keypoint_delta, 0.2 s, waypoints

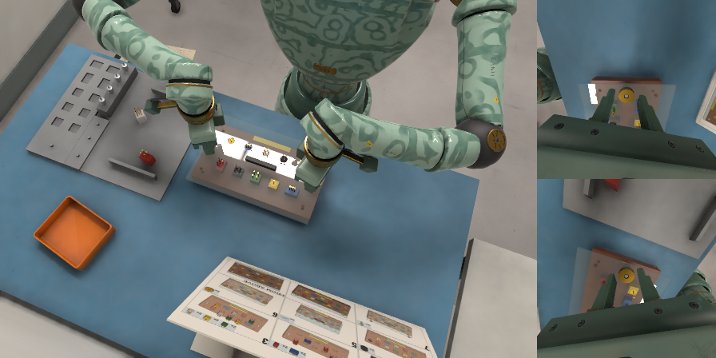R -139 771 415, 0 100 0, -20 0 98, 37. L 92 767 323, 0 100 0, -56 0 -83, 40. Base. Camera 1671, -1 92 39, 100 1 0

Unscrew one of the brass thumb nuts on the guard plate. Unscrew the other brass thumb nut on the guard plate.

R500506500 L500509500501499501501499500 B500500500
